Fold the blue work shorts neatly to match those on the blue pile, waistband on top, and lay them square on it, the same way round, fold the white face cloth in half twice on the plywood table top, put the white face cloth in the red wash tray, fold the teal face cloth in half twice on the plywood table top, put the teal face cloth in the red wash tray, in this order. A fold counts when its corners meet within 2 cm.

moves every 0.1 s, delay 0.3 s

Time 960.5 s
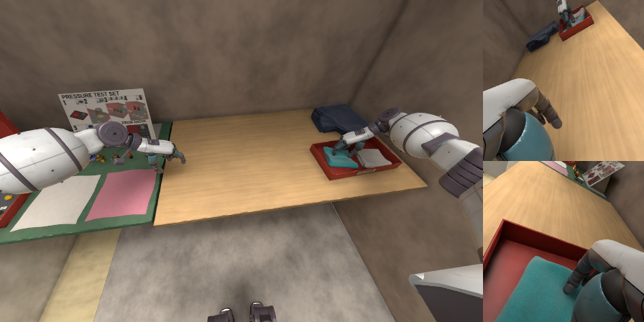C551 R641671402497600497401498516038t521518653i522598655m509554592e642581303 L426649365504600503411505455053t522492654i521391655m509446593e343569261

hold
Ri499501500
hold
R500503500
Rt500499501
hold
Rt499499501
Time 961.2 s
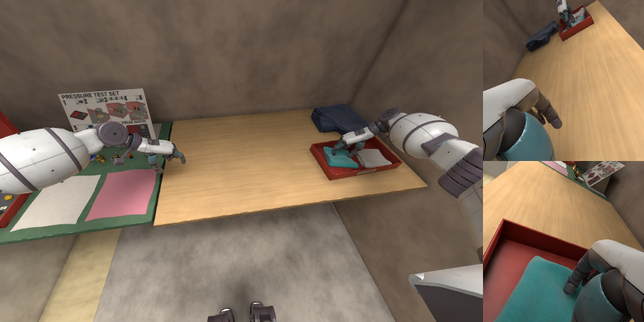C551 R641672402497600497401498516039t522517652i521598654m509554592e642581304 L426649365504600503411505455053t522492654i521391655m509446593e343569261

hold
hold
Ri500502501
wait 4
Ri500502500
hold
hold
hold
Ri501502499
hold
Ri500503499
hold
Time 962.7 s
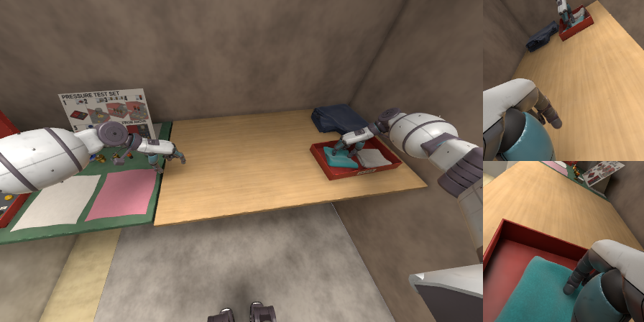C551 R641672402497600497401498516038t521518653i521598655m509554592e642582304 L426649365504600503411505455053t522492654i521391655m509446593e344569261

Rt500499499
R500500500i500502501
R500499500
R500497499i500501501
R500493499
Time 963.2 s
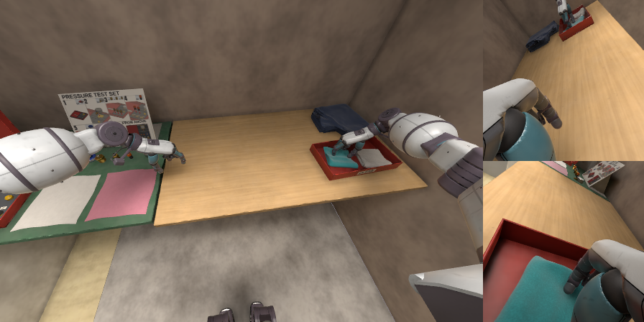C551 R641672402497600497401498516038t521518653i522599654m509554592e642582304 L426649365504600503411505455053t522492654i521391655m509446593e343569261

R500488499t499499501
R500487499t500500501i500499500
R500488499500501501500i500498500
R501491499500503501500
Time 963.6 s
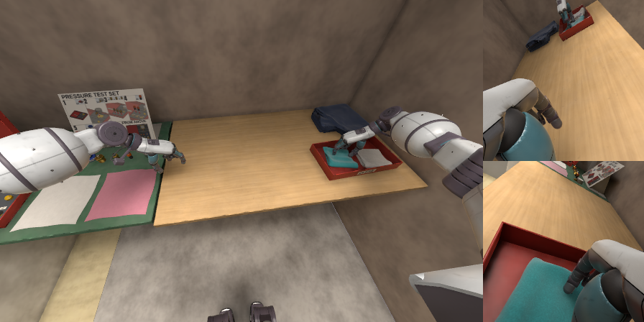C551 R641669401497600497401498516040t521517652i522600655m509554592e643581302 L426648365504600503411505455053t522492654i521391655m509446593e343569260

R500493500500505500500t500501500
R500495500499506500500
R501495500500506500500
R501496500500506500500
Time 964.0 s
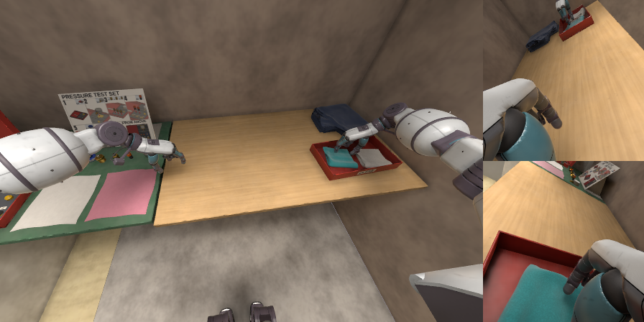C551 R641664401497600497402497519039t521517653i522598655m509554592e646578300 L426649365504600503411505455053t522492654i521391655m509446593e343569260

R501496500500506500500
R501496501500506500500
R501496501500506500500
R501496501500506500500
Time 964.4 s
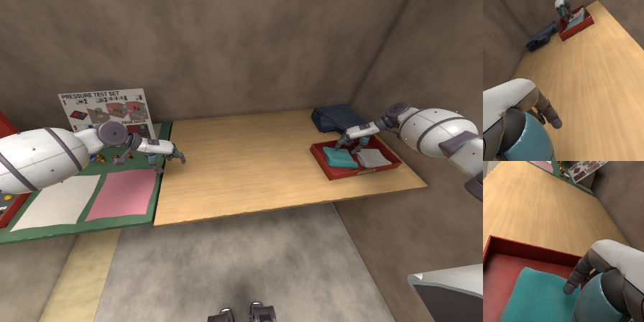C551 R641662401497600497404498528038t521518653i522598655m509554592e649577297 L426649365504600503411505455053t522492654i521391655m509446593e343569261

R501497501501506500500
R501497501501506500500
R501498501500506500500
R501498501500506499500
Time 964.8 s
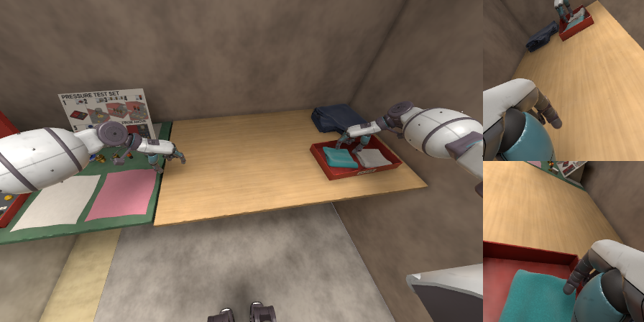C551 R642660402497600497407498536038t521518653i522598655m509554592e652576294 L426649365504600503411505455053t522492654i521391655m509446593e343569260

R501498501500506499500
R502498500500506500500
R501498501500505500500
R501498501500505500500e504494495
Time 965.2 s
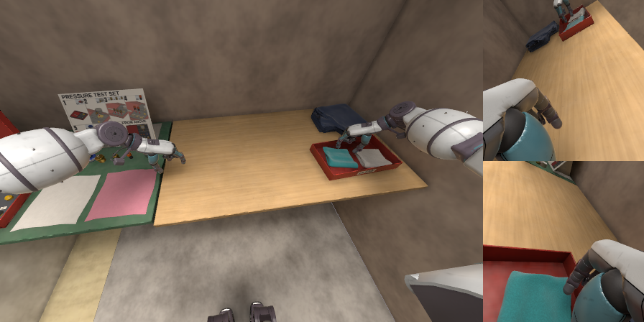C551 R642659402498600498410499545038t521518653i522598655m509554592e654575291 L426649365504600503411505455053t522492654i521391655m509446593e343569260

R501498501501506500500
R502498501501506500500
R501499500500506500500
R501498501500506500500
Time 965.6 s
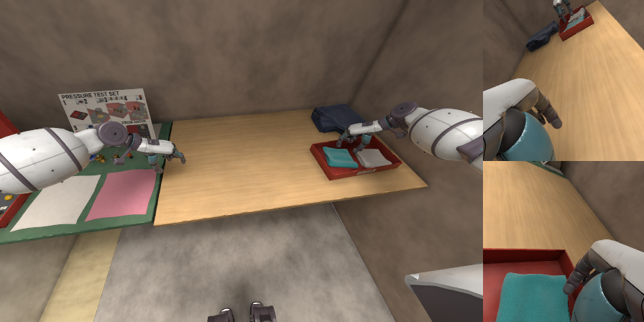C551 R643658403498600498414499552038t521518653i522598655m509554592e656573289 L426649365504600503411505455053t522492654i521391655m509446593e343569260

R501499501500506499500
R501499501500506499500
R501498500500506500500
R501498500500506500500
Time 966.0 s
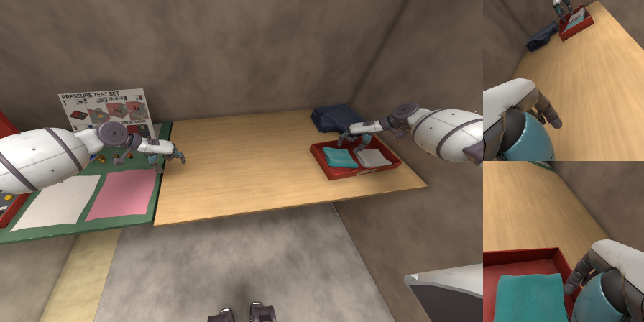C551 R643658403498600498419500559038t521518653i522598655m509554592e658572286 L426649365504600503411505455053t522492654i521391655m509446593e343569261

R501499501500506500500
R500499501500506500500
R500498501501506500500
R501498500501506500500
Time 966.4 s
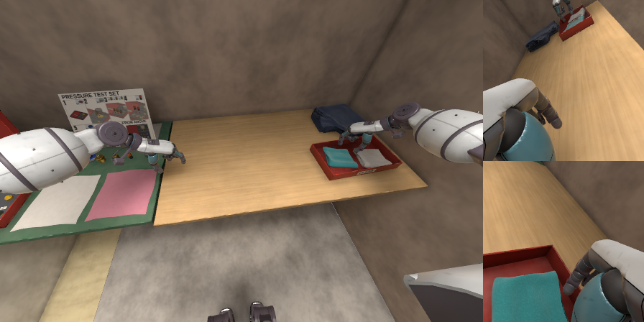C551 R644657404499600498425500566038t521518653i522598655m509554592e660570284 L426649365504600503411505455053t522492654i521391655m509446593e343569261

R501499500500505500500
R501499500500505500500
R500499501500506500500
R500498501500506500500
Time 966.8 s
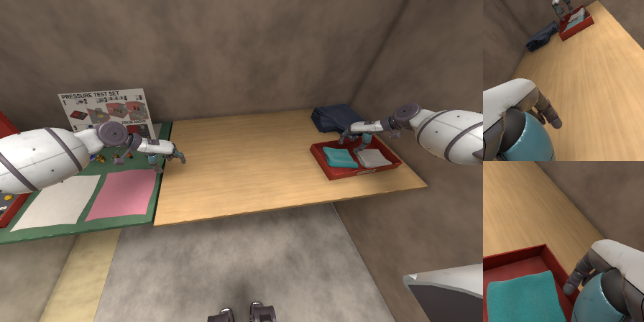C551 R644656404499600499431500573038t521518653i522598655m509554592e661569282 L426649365504600503411505455053t522492654i521391655m509446593e343569261

R501498501500506500500
R501498500500506500500
R501499500500506500500
R500499500500506500500
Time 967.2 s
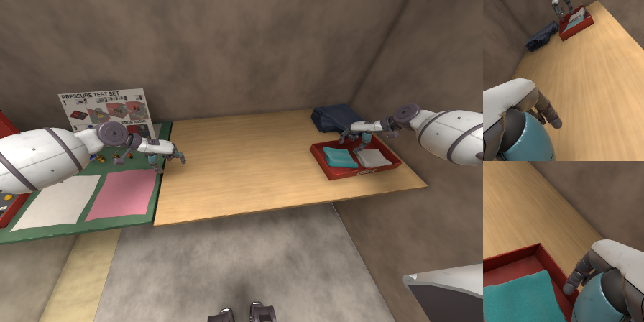C551 R644656404499600499438500578038t521518653i522598655m509554592e662568280 L426649365504600503411505455053t522492654i521391655m509446593e343569260

R500499501500506500500
R500499501500506499500
R501499501500506500500
R501499500501506500500
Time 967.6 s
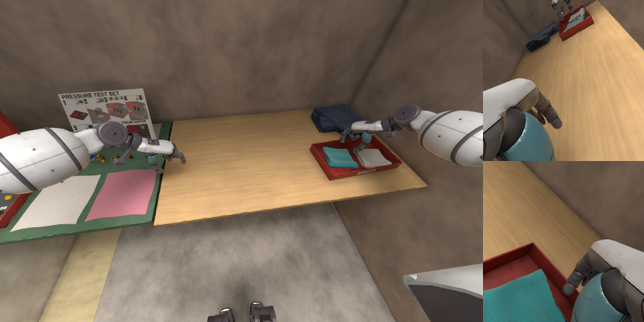C551 R644655404498600499445500583038t521518653i522598655m509554592e663567279 L426649365504600503411505455053t522492654i521391655m509446593e343569261

R501499500501506500500
R501499500500506500500
R501499501500506500500
R500499501500505500500
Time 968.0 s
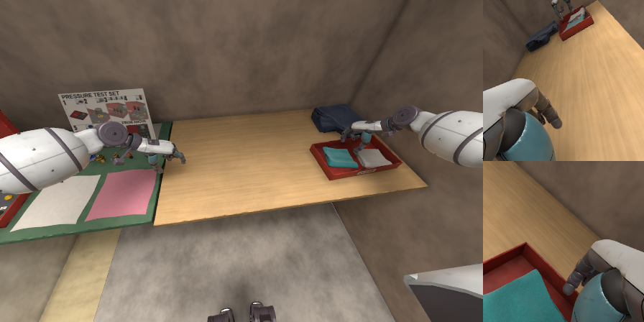C551 R645655405499600499453500588038t521518653i522598655m509554592e664566277 L426649365504600503411505455053t522492654i521391655m509446593e343569260

R500499500500505499500
R500499500500506499500e502493499
R501499500500506500500
R501499500500506500500
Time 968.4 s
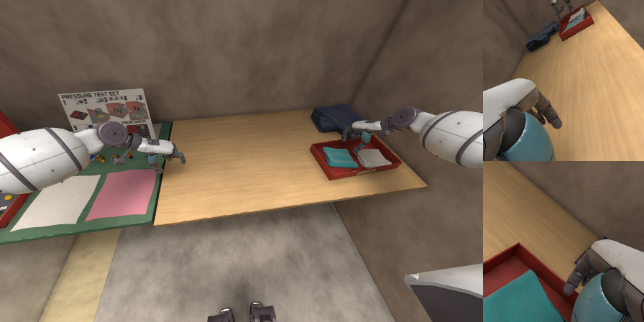C551 R645654405499600499460500592038t521518653i522598655m509554592e665564276 L426649365504600503411504455053t522492654i521391655m509446593e343569261

R501500500500506500500
R500499501500506500500
R500499501500506500500
R500499501500506500500
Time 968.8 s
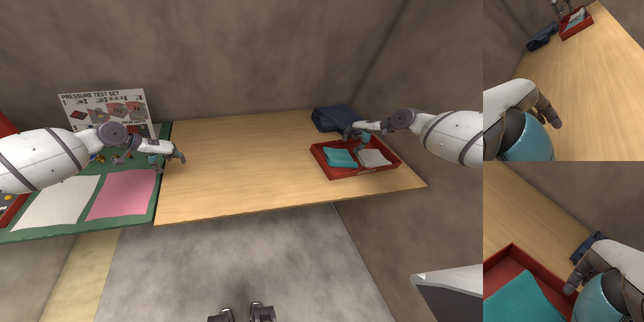C551 R645654405499600499468500595038t521518653i522598655m509554592e666562275 L426649365504600503411505455053t522492654i521391655m509446593e343569261

R501499500500506499500
R501500500500506499500
R500500500500506500500
R500500500500506500500
